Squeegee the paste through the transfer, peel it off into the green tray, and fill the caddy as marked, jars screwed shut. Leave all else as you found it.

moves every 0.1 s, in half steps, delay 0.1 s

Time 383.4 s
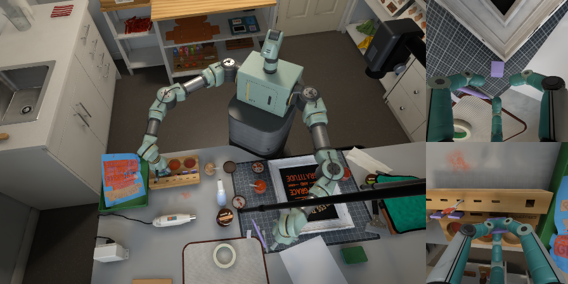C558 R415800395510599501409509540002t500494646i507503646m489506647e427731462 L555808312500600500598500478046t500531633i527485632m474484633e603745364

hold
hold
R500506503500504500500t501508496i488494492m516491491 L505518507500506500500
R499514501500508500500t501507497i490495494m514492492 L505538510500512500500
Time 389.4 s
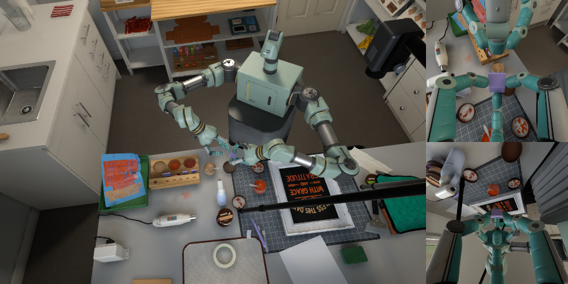C558 R494749397561576480563468571030t500477646i520511646m480512647e425729465 L506763393427564524496462592029t500524632i521488633m483491633e615740365

Lm504502497
hold
Lt500497499
hold
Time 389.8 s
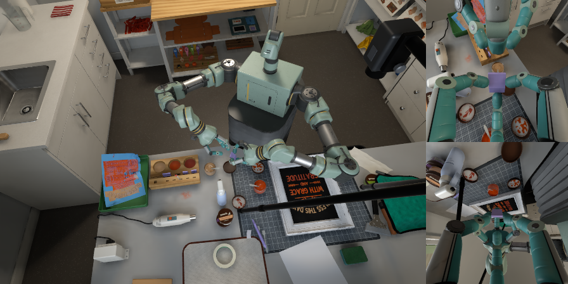C558 R494749397561576480563468571030t500477646i520511646m480512647e425729465 L506763393427564524496462592029t500524632i521488633m483491632e616740365

hold
hold
R515518498501502499500
R531536493501504496500
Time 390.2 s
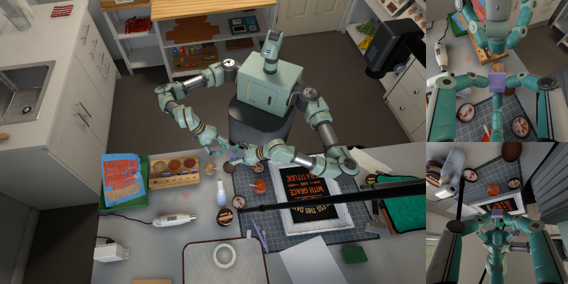C558 R494749397561576480563468571030t500477646i520511646m480512647e425729465 L506763393427564524496462592029t500524632i521488633m483491632e616740365

R538546491
R535540494501502496500
R527532494
R522524496 L500496503
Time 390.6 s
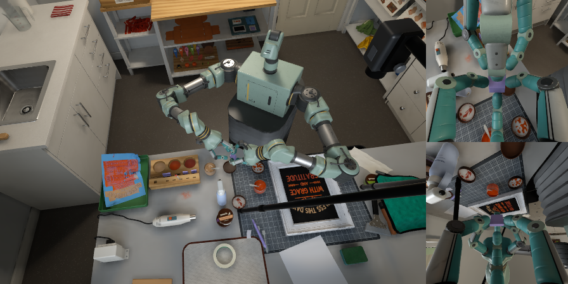C558 R500757395563575480563465569030t500477646i520511646m480512647e426734463 L506763393427564524496462592029t500524632i521488633m483491632e616740365

hold
R507504501
hold
Rt500503500i497498500m504498500
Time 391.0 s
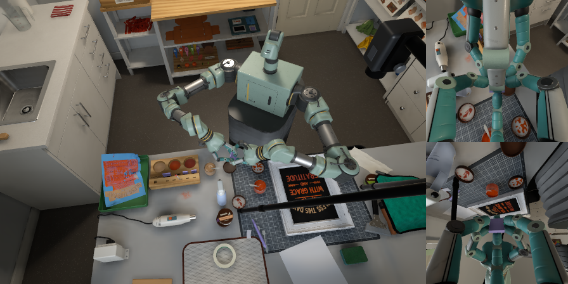C558 R502759394563575480563465569030t500477646i520511646m480512647e427737461 L506763393427564524496462592029t500524632i521488633m483491632e616740365

Rt500504500i496498500m504497500
Rt500504500i496498500m504497500
Rt500504500i496498500m505497500
Rt500504500i496498500m505497500
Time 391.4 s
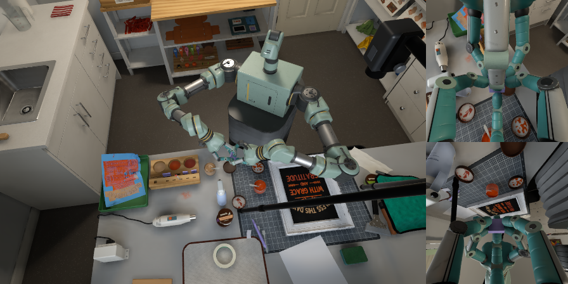C558 R502759394563575480563465569021t500481646i516509646m484509647e427737461 L506763393427564524496462592029t500524632i521488633m483491632e616740365

Rt500504500i496498500m505497500
Rt500504500i496497500m505497500
Rt500504500i496497500m501500499
Rt500504500i496497500m500500499 Lt500498499m503501499
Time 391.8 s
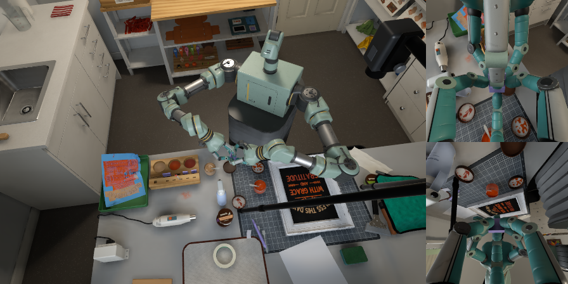C558 R502759394563575480563465569011t500486646i512507647m488507648e427737461 L506763393427564524496462592029t500524632i521488633m483491632e616740365

Rt500504500i495497500
Rt500504500i495497499
Rt500505500i494497499
Rt500502499i496498498m505497498
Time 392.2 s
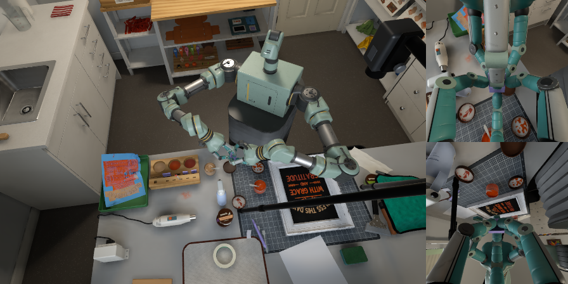C558 R502759394563575480563465569006t500491647i508504647m487507647e427737461 L506763393427564524496462592029t500524632i520488633m483491633e616740365

Rt500505496i491496494m511494494
Rt500509494i486493491m516491491
Ri486493491
Rt500509495m515491491 Lt500497498i495504497
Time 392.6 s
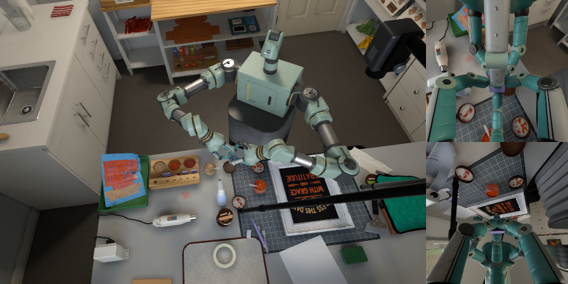C558 R502759394563575480563465569003t500492645i506503646m489506646e427737461 L506763393427564524496462592029t500524632i520488633m483491633e616740365

Ri487494492 Lm504501498
hold
hold
Lt500498499i497502498m502501499
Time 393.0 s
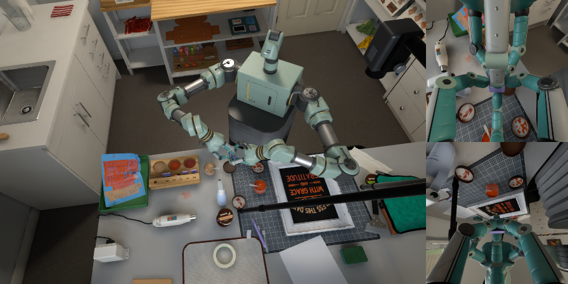C558 R502759395563575480563465569002t500492645i506503646m489506646e427737461 L506763393427564524496462592029t500524632i521488633m483491633e616740365

Lt500500501i499500500m499500500
Lt500502500i501499500m498499500
Lt500503500i503498500m497498500
R500496503 Lt500505500i504498500m496498500
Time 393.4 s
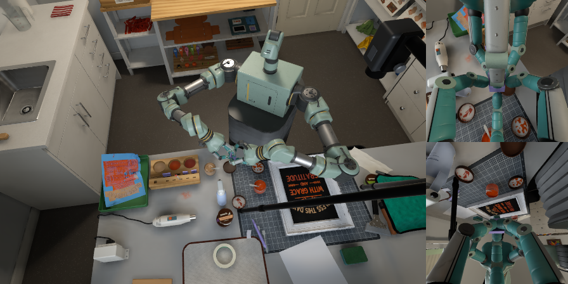C558 R502759394563575480563465569002t500492645i506503646m489506646e427737461 L506763393427564524496462592031t500525633i521488633m482490632e616740365

Lt500507500i507496501m491494500
Lt500506501m491494501
hold
hold
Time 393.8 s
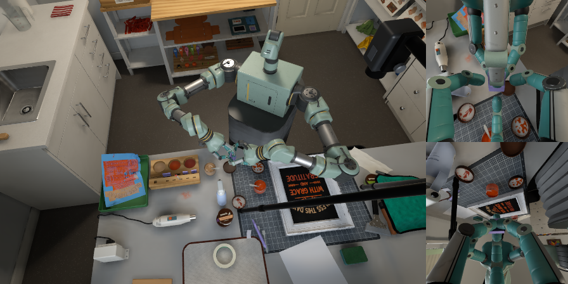C558 R502759395563575480563465569002t500492645i506503646m489506646e427737461 L506763393427564524496462592047t500532633i528484633m473485633e616740365

Ri487495492
hold
hold
L508490500
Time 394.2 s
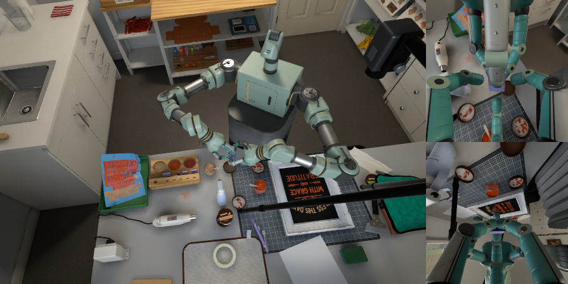C558 R502759395563575480563465569002t500492645i506503646m489506646e427737461 L506763393427564524496462592050t500533634i529484634m472484633e616740365

L527476494
R493490505 L547468484500498497500t500494499i493504499m504503499
R479478508 L561476472501496493500i491505499
R457476509492488509500 L570498458504492484500t500496499m504502499
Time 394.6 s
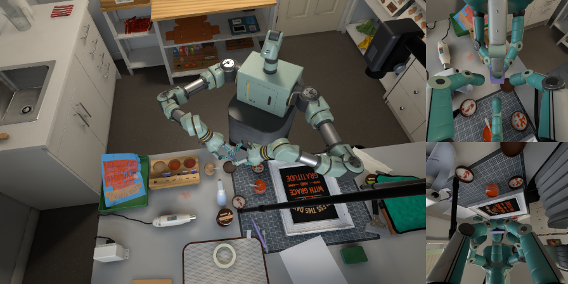C558 R502759395563575480563465569002t500492645i506503646m489506646e427737461 L511760391428565523495462592044t500530633i526485633m473485633e620739366

R432492509479468526500 L577522443503488476500t500494500m505502500
R413514507468446541500 L582540434504484469500t500495500m504502500
R401528505463430550500e495470512 L584548428503480467500t500499500m502501500e548484519
R395536505464422554500t499510494i485495491m517490489e496456513 L583550427503480467500t500498499i497502499m502501499
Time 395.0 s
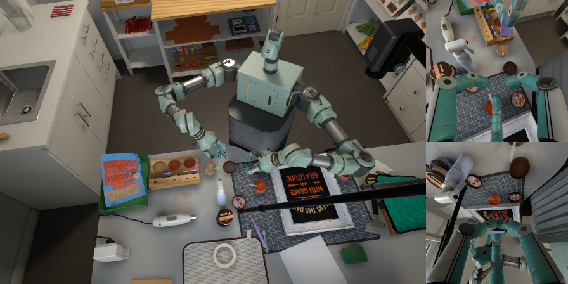C558 R489758396554582482551485585002t500492645i506503646m489506646e425731465 L525764380436575520482461590032t500524633i520489633m478487633e630736370

R395540505467418554500t499512493i483494489m519489487 L579552425503478467500t500499500i500499500m502501500
R394538504471414552500t499513493i481493488m520488486 L574554424503480467500t500499499i498501499m503502499
R394540504478412551500t499513493 L570556423500478467500t500499500i501499500m501501500
R394540504484410550500t499513493 L564558418499478469500
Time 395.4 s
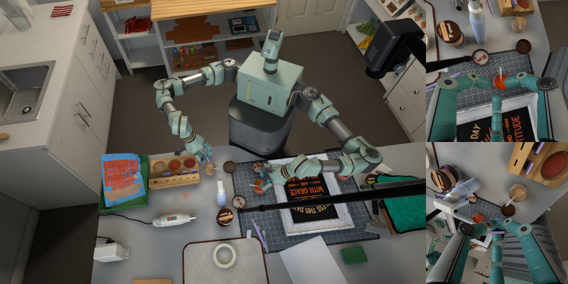C558 R469766396533593487502513599001t500493645i506503646m489506646e424724468 L540775366450585514464465586029t500523632i518489632m480489632e637734373

R395540505488410549500t499512493 L560562416497478470500t500500501
R397540503495408547500 L554564414496478472500
R397540503501406547500 L548566414496480472500
R400544503506406544500 L540566412496478472500
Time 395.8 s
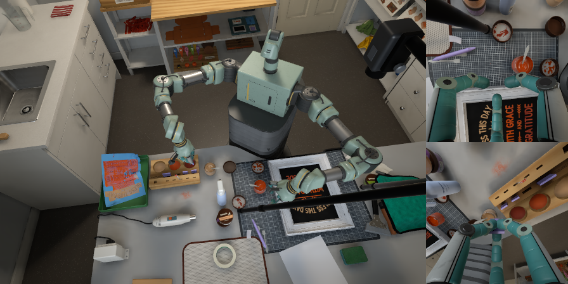C558 R449774396510599493445511583001t500493645i506503646m489506646e425718469 L551786350465593507447474580029t500523633i519489632m480489632e638735373

R408550503510406542500 L534566409494478473500
R427560503513424533500 L518562411495478476500
R451570504508456521500 L502558412493482478500
R472582504 L475550415495484482500
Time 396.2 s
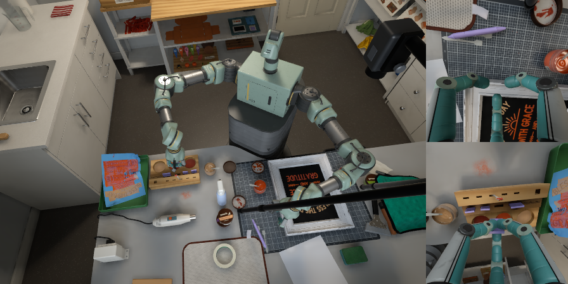C558 R433784397488599499410489543001t500493645i506503646m489506646e426716467 L557799333479598501433485573029t500523633i519488632m480489632e631736370

R487594505t499508496i487496493m515491491 L449544416494488486500
R497580503t499508496 L428536421495492490500
R500546503t499508496m516491490 L417532425495494493500
Rt499508496 L428522440497496494500
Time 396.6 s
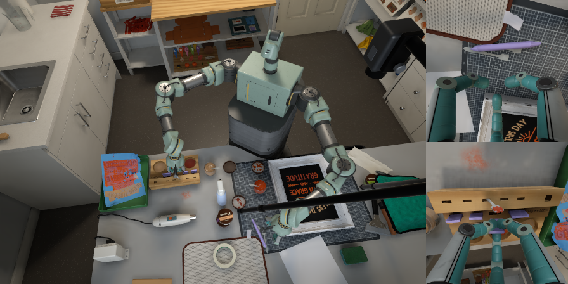C558 R431800397486599499409488540002t500493645i506503646m489506646e425725465 L548808318488599498427492568029t500523633i519488632m480489632e613739365

L452512464497496497500
L480502487
hold
hold
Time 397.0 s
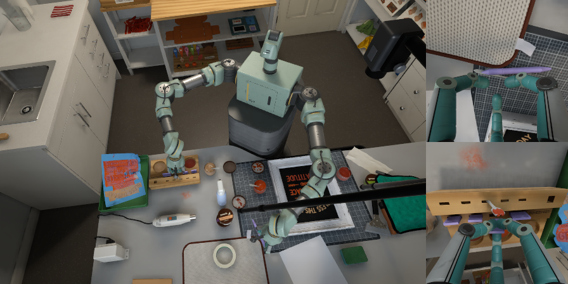C558 R431801397486599499409488540002t500492646i506503646m489506646e425726465 L540810311490599497425494566029t500523633i519488632m480489632e595741364

R501498501
L499498501
hold
hold
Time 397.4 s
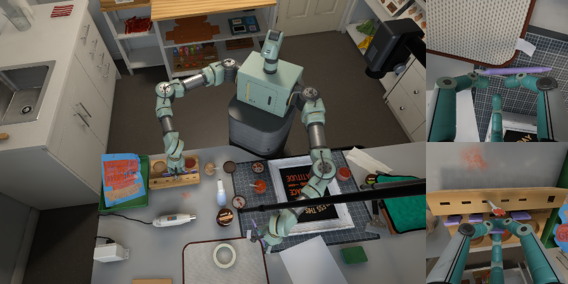C558 R431801397486599499409488540002t500492646i506503646m489506646e425726465 L540810311490599497425495566029t500523633i519488632m480489632e595741364

hold
hold
hold
R499508501t499507496i490498495m514492492 L486512501500494497500
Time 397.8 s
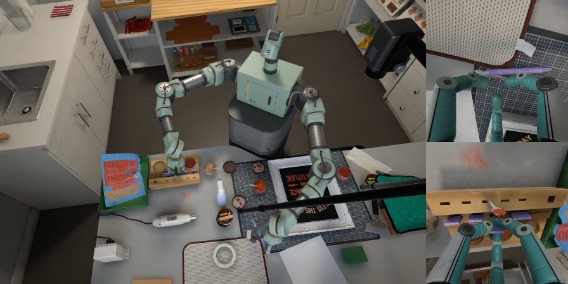C558 R431801397486599499409488540002t500492646i506503646m489506646e425726465 L540810311490599497425494566029t500523633i519488632m480489632e595741364

R496518499500502500500t499506497i491498496m512493493 L473528500500490497500
R496522499t499505497i492499496 L469536501500490497500
R499516499t499504498i493499497m511494494 L482530502
R506506503t499504498m510494494 L494524503
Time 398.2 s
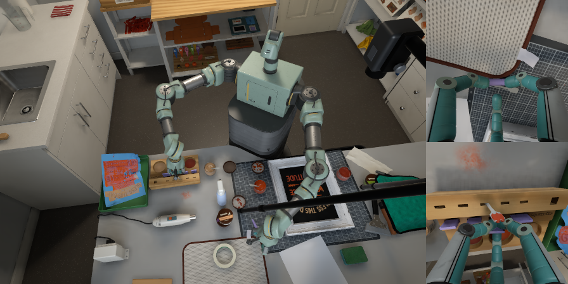C558 R430804396486599499410488541003t500492646i506503646m489506646e426727465 L536815310492600497422495563029t500523633i519488632m480489632e589744364

R510502504t499504498i493500497 L500520503500500500500t500495500i497502501m503502501
R507502504t499504498 L503514503m504502501
R501504501499500499500t499504498i494500497 L502506504t500495500i496503500m504502500
R497506500500500492500t499503498 Lt500496500i495503500m505502500
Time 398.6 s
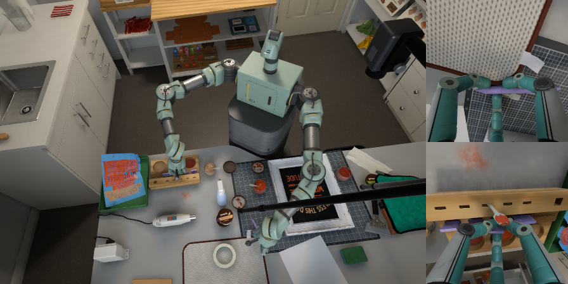C558 R431805396486599499410488541003t500492646i506503646m489506646e426728464 L536819310492600497422495562023t500519633i517490633m483490633e587746365

R493506499501500484500 Lt500496500i495503500m504502500
R491508498502500480500t499503498 Lt500501500i495503500m500500501
R490508499502500480500t499503499i494500498 Li495503499m499500500
R494504500502500486500t499503499 Li494503499
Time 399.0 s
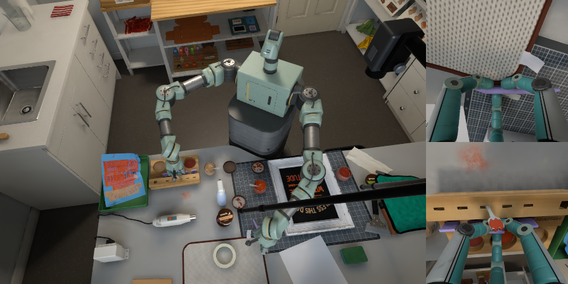C558 R430807396495600500409496541003t500492645i507503646m489506646e425730465 L536819310492600497422496562017t500517633i513493634m485491633e587747365

Rt499504499 Lt500499500i498501499m501500500
Lt500497499i496502497m504502499
Lt500495497i494503495m507504497
Lt500494496i492504494m508504495
